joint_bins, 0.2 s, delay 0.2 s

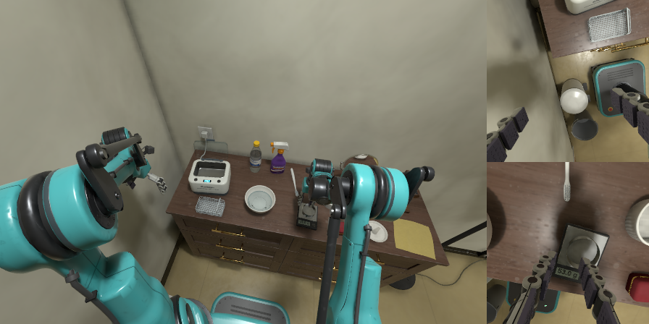R joints 0 51 146 0 90 0, 593 -172 103, 0 0 -100, 0 -100 0, 36. L joints 36 18 127 0 90 -36, 414 453 295, 0 0 -100, 0 -100 0, 116. Torso joints 264. Camera 52 16 968, 64 13 -76, 19 -98 0

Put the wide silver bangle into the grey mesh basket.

127 141 134 128 130 131 80 128 128 128 128 128 128 255 128
